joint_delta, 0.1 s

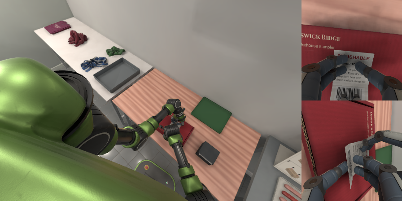R joints -46 2 85 1 -83 50, 449 69 114, 67 1 -74, 74 -10 67, 5, tips 0 -12 144, 12 11 146, -12 11 146. L joints -11 12 72 40 -82 90, 520 64 100, 1 0 -100, -10 -99 0, 14, tips 0 15 143, 12 -16 145, -12 -16 145. Torso joints 812. Base. Camera 88 38 1005, 46 30 -84, 54 -84 0

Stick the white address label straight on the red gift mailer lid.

R505501503507494493512t500492501i500505500m500505500 L501502480502509491494t500497499i500503500m500503500 T499 B500500500
